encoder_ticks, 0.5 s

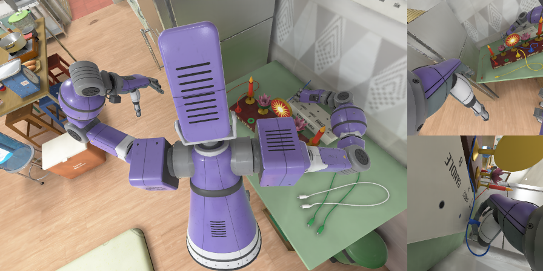R joints 29 61 5 80 124 -56 -146, 538 -432 81, 87 4 -49, -3 100 3, 2, tips 18 34 107, 20 57 108, 7 45 62, -10 43 56. L joints 127 67 -22 130 124 -111 42, 267 217 429, 0 0 -100, -82 57 0, 96, tips 15 12 123, 21 -106 124, 4 -106 125, -13 -107 122. Torso joints 394. Base. Camera -176 -69 924, 50 15 -85, 2 -99 -17
2376,2737,2103,2962,3464,1407,391,2,18,34,107,20,57,108,7,45,62,-10,43,56,3491,2807,1797,3526,3456,784,2529,96,15,12,123,21,-106,124,4,-106,125,-13,-107,122,394,0,0,2048

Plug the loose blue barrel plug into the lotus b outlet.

2374,2728,2106,2952,3467,1400,381,0,21,45,101,21,46,101,7,45,63,-10,42,56,3491,2806,1796,3525,3455,783,2529,96,15,12,123,21,-106,124,4,-106,125,-13,-107,122,394,0,0,2048
